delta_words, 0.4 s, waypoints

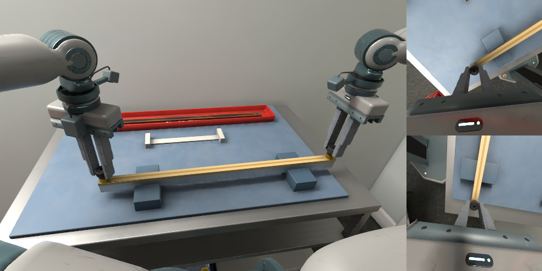R 365 381 497, 0 100 0, -19 0 98, 26. L -218 382 392, 0 100 0, 97 0 -26, 26. Base. Camera 479, 2 58 82, 100 -3 0

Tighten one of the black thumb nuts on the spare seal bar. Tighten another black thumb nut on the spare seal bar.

R up 1 cw 1 open 10 L left 1 up 1 cw 1 open 10 B500500500
